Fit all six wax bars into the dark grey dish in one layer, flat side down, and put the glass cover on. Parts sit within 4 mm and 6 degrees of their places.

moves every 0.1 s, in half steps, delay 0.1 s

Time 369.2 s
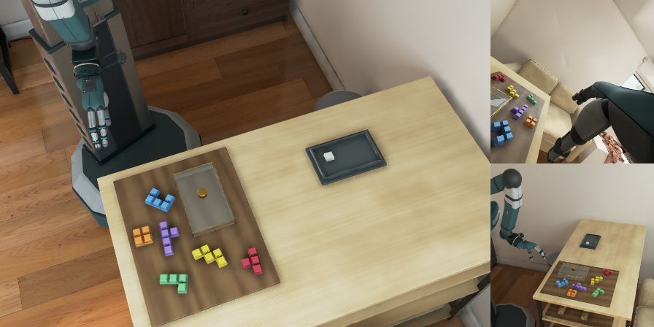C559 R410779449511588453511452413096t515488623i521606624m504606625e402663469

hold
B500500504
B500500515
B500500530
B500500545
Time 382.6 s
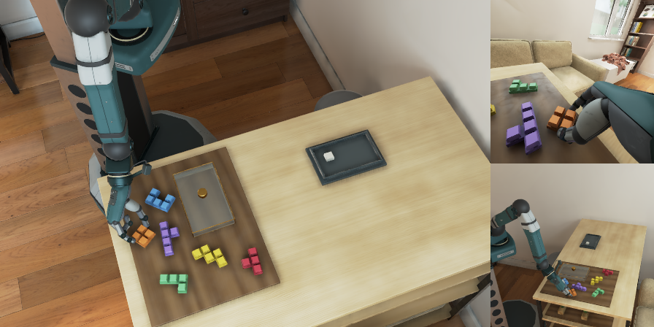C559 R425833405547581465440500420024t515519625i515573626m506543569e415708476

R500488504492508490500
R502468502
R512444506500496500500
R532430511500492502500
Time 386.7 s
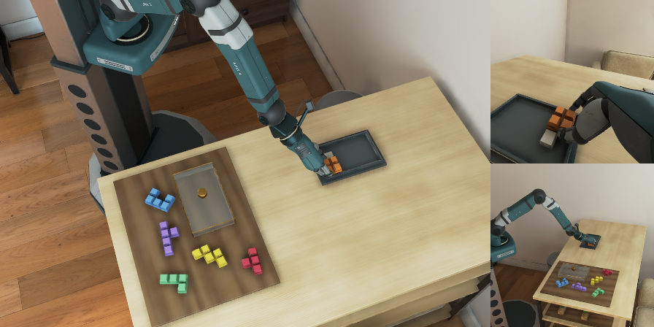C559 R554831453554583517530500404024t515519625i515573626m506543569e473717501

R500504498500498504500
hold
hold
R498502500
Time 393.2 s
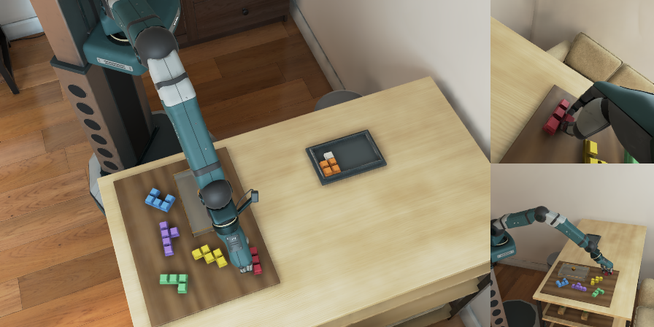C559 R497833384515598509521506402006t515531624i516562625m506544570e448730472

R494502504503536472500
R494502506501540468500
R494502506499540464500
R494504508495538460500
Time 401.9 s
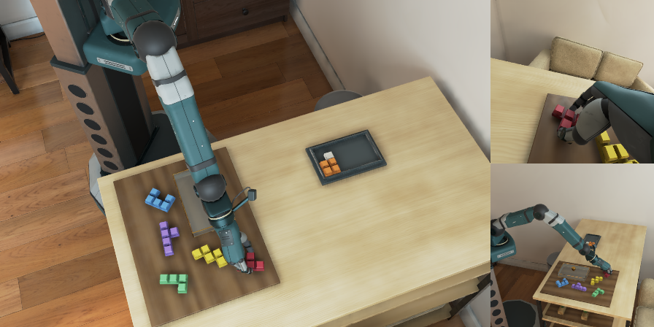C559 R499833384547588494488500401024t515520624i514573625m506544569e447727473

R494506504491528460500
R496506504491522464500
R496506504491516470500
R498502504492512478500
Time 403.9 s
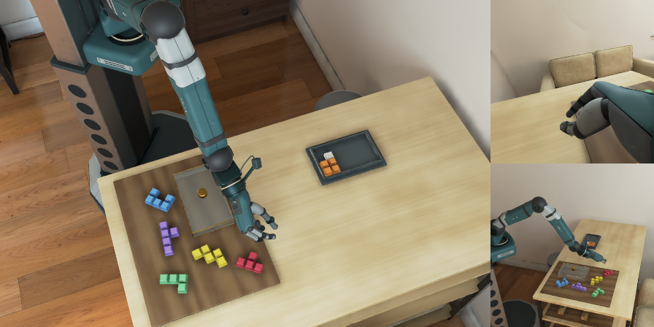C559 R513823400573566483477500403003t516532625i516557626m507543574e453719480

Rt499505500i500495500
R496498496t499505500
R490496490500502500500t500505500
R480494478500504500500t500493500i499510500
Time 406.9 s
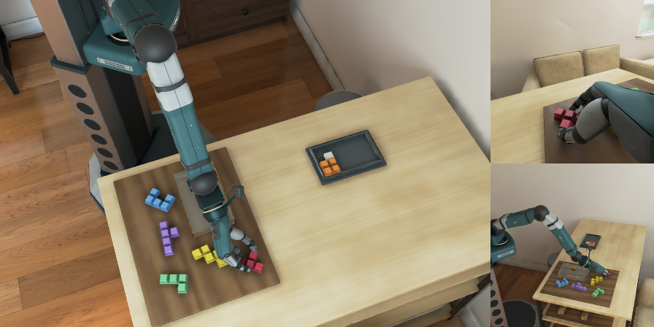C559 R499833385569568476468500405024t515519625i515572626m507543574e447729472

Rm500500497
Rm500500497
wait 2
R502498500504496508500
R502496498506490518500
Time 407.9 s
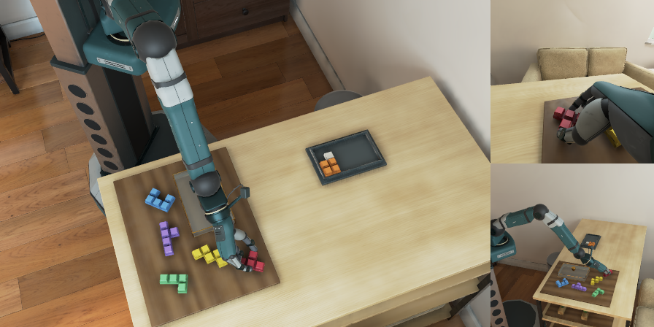C559 R499833385557582488479500402024t515519624i515572626m507544569e447727473

R502484500502492510500
R502468504
R512456516500498500500
R531452529500496498500
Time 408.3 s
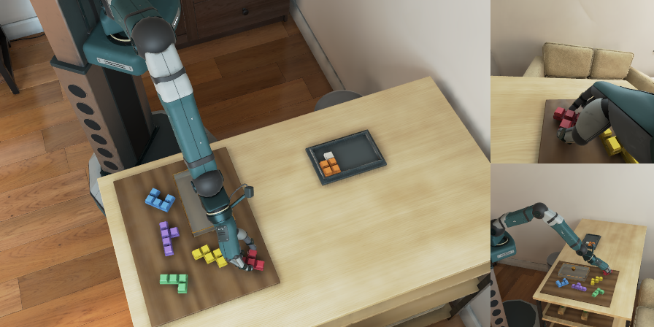C559 R499830385552585492484500401024t515519624i515572626m507544569e447724474

R555466553500492496500
R576488574500488496500
R584500582500484496500
R586500584498484494500
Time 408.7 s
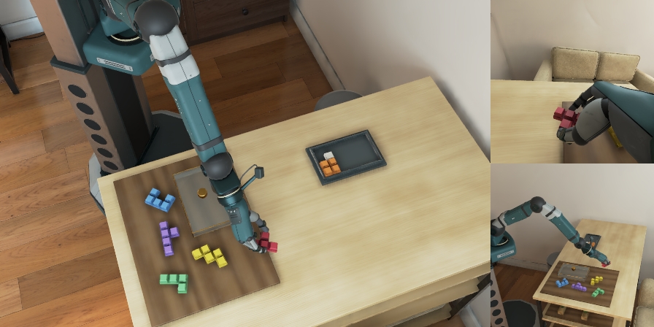C559 R510823396554584495490501400024t515519624i515572626m507544569e451717480

R584500584500484494500
R586500584502484494500
R588500586500484494500
R586500586500484494500
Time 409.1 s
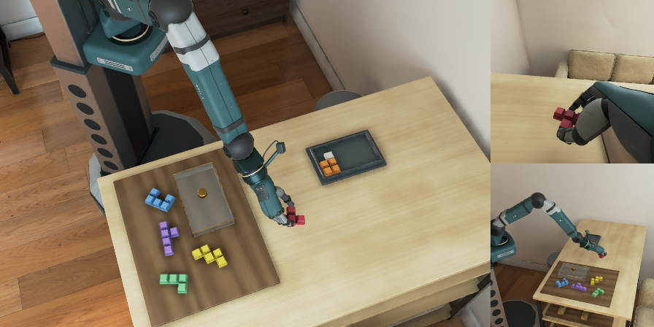C559 R528823414558582501502500400024t515519624i515572626m507544569e459715487

R586500584502484494500
R586502584502484496500
R586502584502484496500
R586500586500484494500
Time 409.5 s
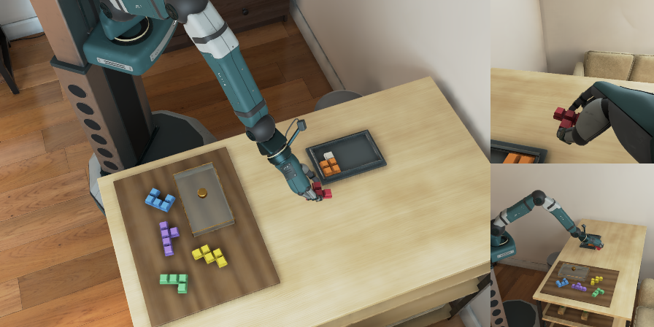C559 R547823432560579509514500401024t515519624i515572626m507544569e467716494

R586500586500484494500
R584500584502484494500
R576502576502486496500
R563504565502488496500
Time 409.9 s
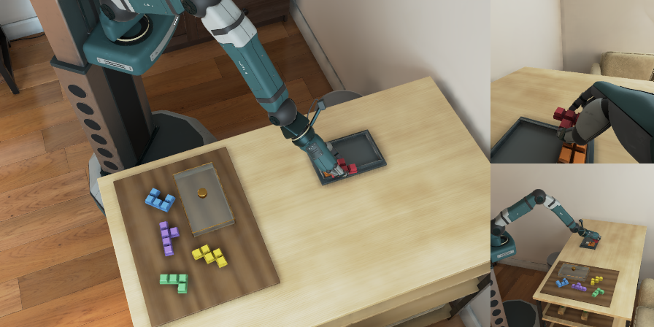C559 R565823451562577517526500403024t515519624i515572626m507544569e475719502

R543514545500492496500
R525522525500496498500
R512518512
hold
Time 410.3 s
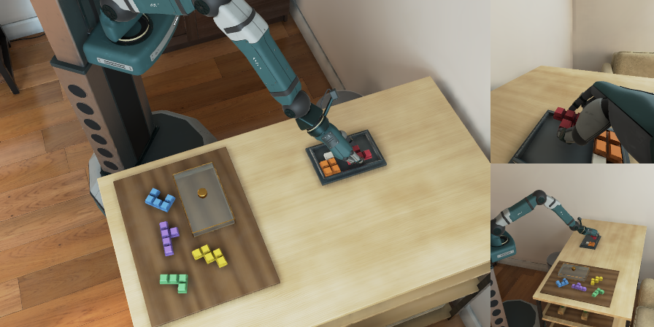C559 R575826461562576521532500405024t515519624i515572626m507544569e480723505

hold
R498500500500500500500
hold
R502506498
R502512496500498502500
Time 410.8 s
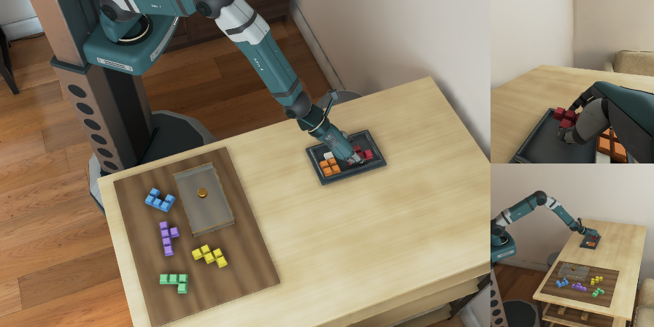C559 R575827461562575521532500405024t515519624i515572626m507544569e480724505

R502514498
R500510500500500500500
R498508500
R498508500
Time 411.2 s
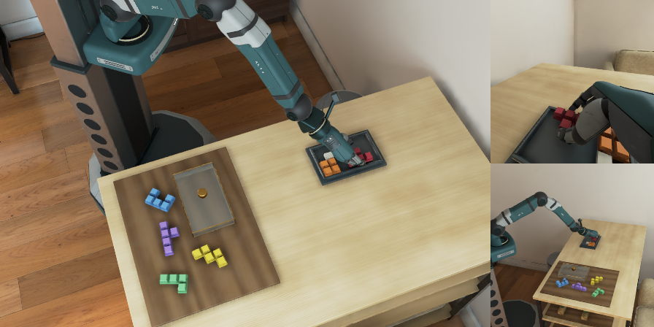C559 R576830461561576522533500406024t515519624i515572626m507544569e481726505

R500508500
R500508500
R500508498
R502506496
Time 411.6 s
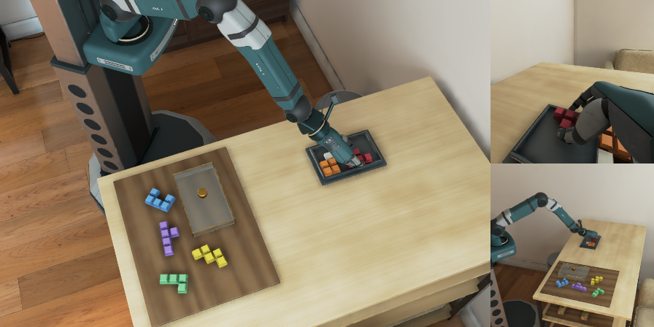C559 R576832461561576522533500406024t515519624i515572626m507544569e482727505

hold
hold
hold
R500502500500500502500
R500504498t500503500i500498500
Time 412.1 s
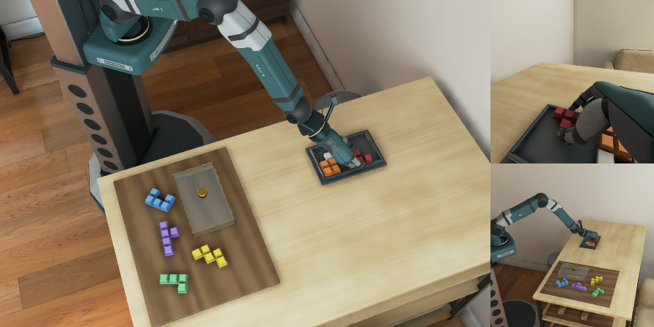C559 R576832460561576521533500406024t515518624i516572625m507544569e482728504

Rt500501500i500499500
Rt500499500i500501500
Rt500497500i500504500
hold
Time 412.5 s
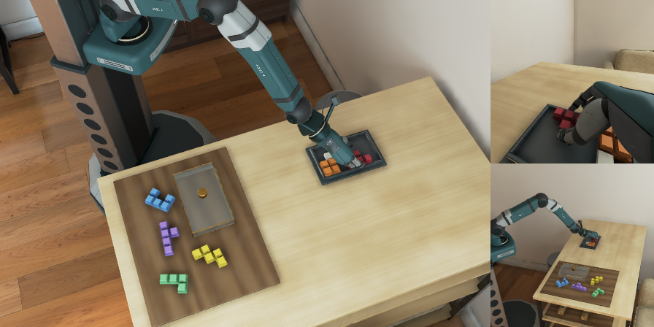C559 R576832460561576521533500406026t515516624i516571625m507544569e482728504

hold
Ri499504500
Rt500501500i499503500m500500501
hold
Ri500501500
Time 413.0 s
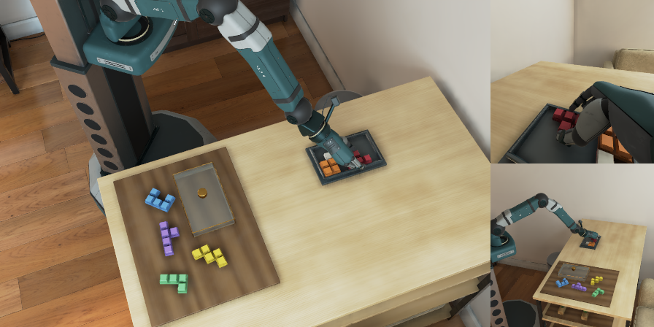C559 R576833460561576521533500406030t515515624i515576625m507544569e482728504

Rm500500501
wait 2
R500482500
R496466496t500499500i500502500
R474464481496500506500m500500502
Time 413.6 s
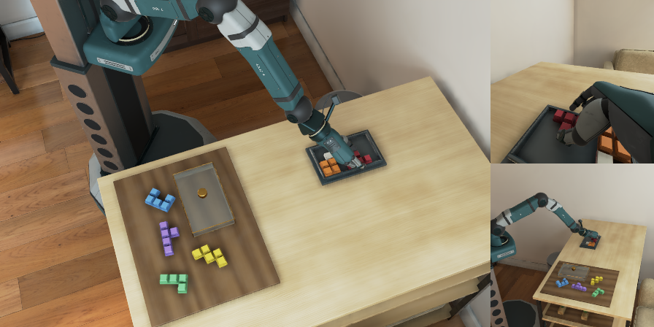C559 R576830460561576521533500406030t515516624i516577625m507543570e481727505

R447474461496502512500m500500503
R425482442494502518500
R408492430493502522500m500500502
R400496424493502522500
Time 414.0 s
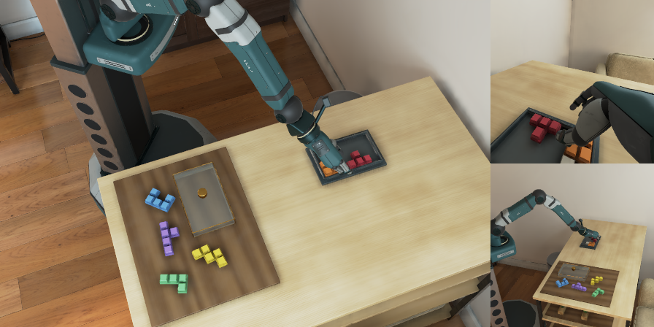C559 R563825450553583518532500405031t515515624i516579625m507543573e476719502

R398498422493502522500
R398498422493502522500
R398498420493500522500
R398498420493498524500
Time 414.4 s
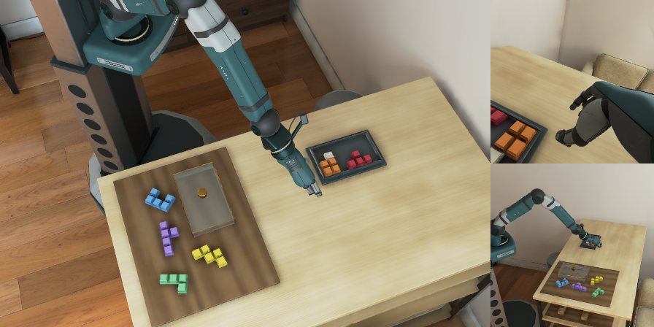C559 R540825434539591512530500405031t515515624i516579625m507543574e466714495

R398498420493496524500
R398498420493496522500
R396500420493496522500
R396500420493494522500
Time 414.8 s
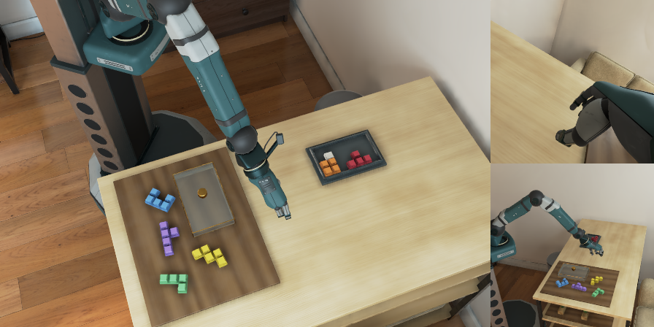C559 R518825417523597508533500406031t515515624i516579625m507543574e457712489

R398500420493492522500
R396498420491490522500
R398498422491490522500
R406500430490490520500
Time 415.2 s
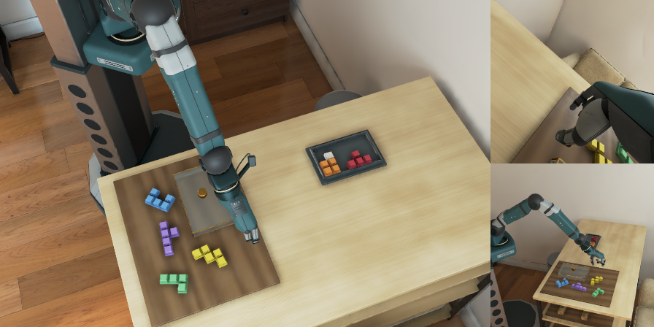C559 R493825398504600502540500408031t515515624i516579625m507543574e446714480

R421502440492492516500
R443512457494494512500
R463520475
R482514488498498502500
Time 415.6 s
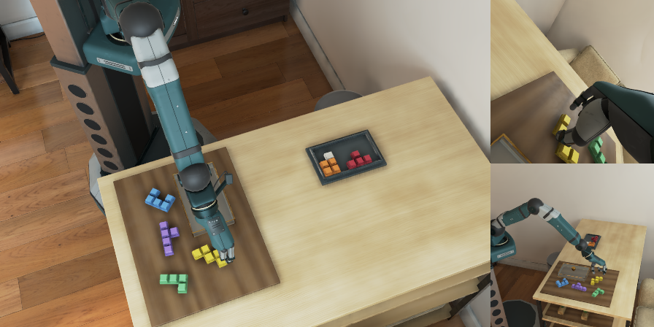C559 R481827389495600498544500410031t515515624i516579625m507543574e442716476

hold
R498500498500500500500
hold
hold
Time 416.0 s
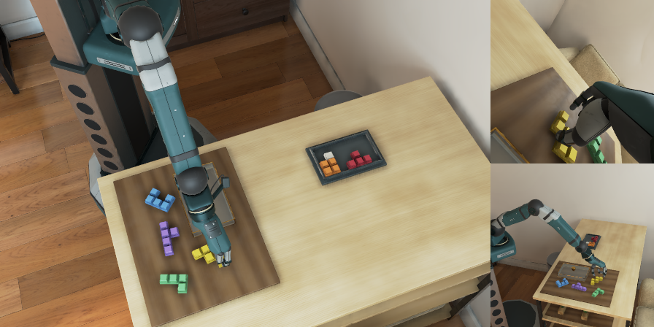C559 R479828388494600498545500410031t515515624i516579625m507543574e441718475

R500506502
R500514502
R500520500
R500520500
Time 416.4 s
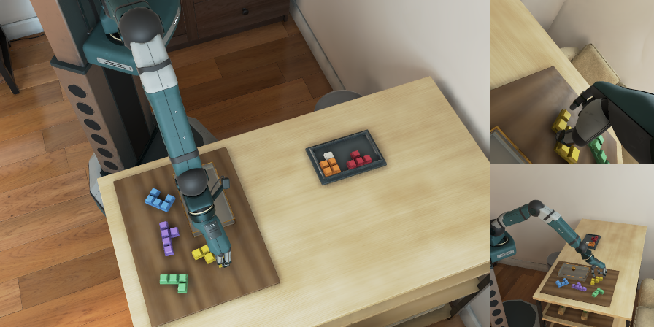C559 R479830388494600497545500410031t515515624i516579625m507543574e441719475

R500516500
R502510500
hold
hold
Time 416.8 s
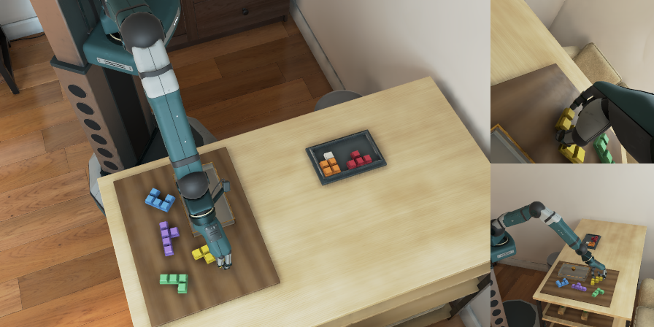C559 R479833388495600498545500410031t515515624i516579625m507543574e442721474

Rt500505500i500495500
hold
Rt500505500
Rt500504500i500495500
Rt500502500i500498500
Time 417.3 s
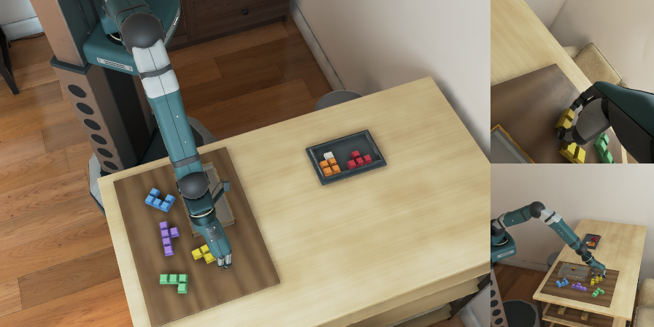C559 R479833388495600497545500410025t515519625i515574626m507543574e442721474

Rt500503499i500496499m500500498
Rt500505499i500495499m500500497
Rm500500497
Rm500500497
Rm500500497
hold
R500500500498498500500
R502500504496490506500
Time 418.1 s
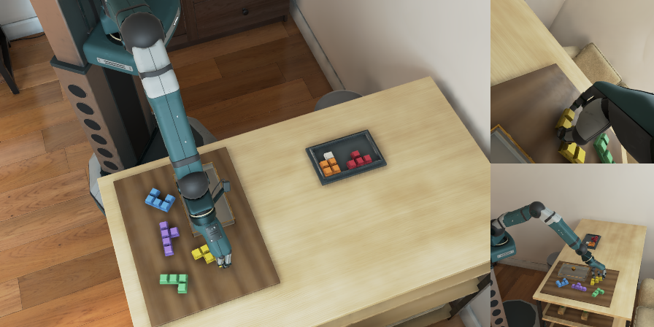C559 R479833388495600497545500410024t515519624i515573625m507543569e442721474

R506500510494480512500
R512500516488470516500
R514500518484464520500
R514500520481458522500
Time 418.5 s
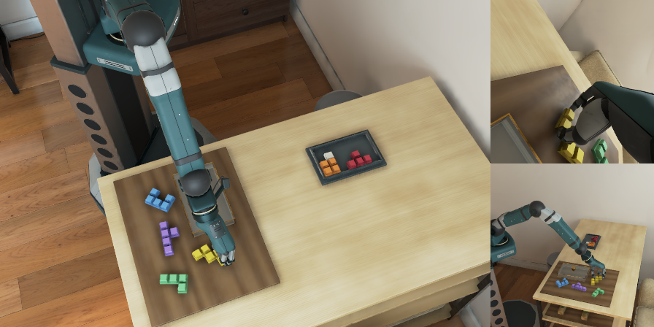C559 R481833389488599491557499418024t515519624i515573625m507543568e443720475

R514502522477456525500
R511502524473458525500
R510504522471460523500
R508504522468464521500
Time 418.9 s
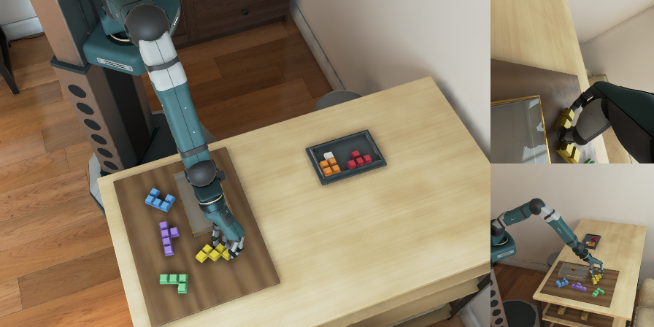C559 R483833393476592468580499440024t515519624i515573625m507543568e445718477

R506504520464466519500
R504506518464470517500
R504506514468476515500
R502506510474484511500
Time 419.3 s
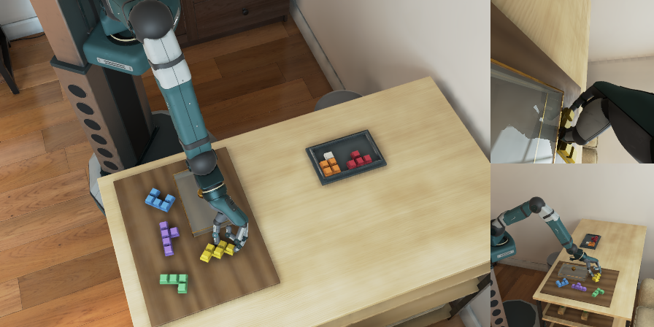C559 R484833396476576440593499462024t515520624i515573625m507543568e447717479

R500502506482490506500
R500488504490496502500
R502472504496498500500
R516456514500496500500
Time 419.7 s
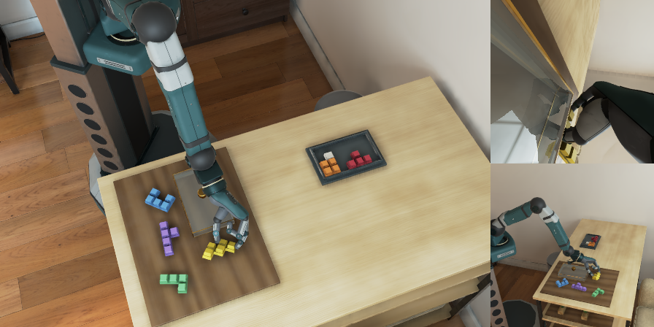C559 R485832397478565427596500471024t515519624i515573625m507543568e448718479

R535452531502492500500
R561468555504486500500
R582488570504482500500
R592498578504480500500
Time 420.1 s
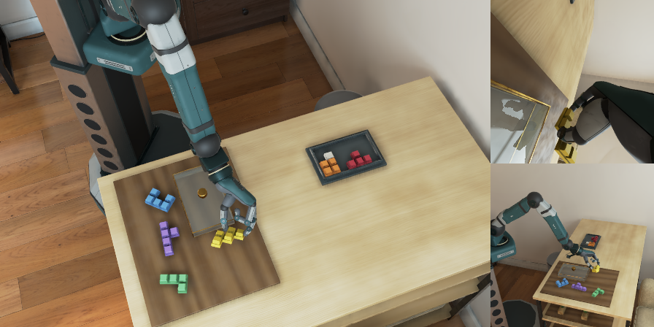C559 R493824404482566427597500477024t515519624i515573625m507543568e450710485

R592500582504480498500
R594500582502480498500
R594498582502478500500
R594498582504478500500
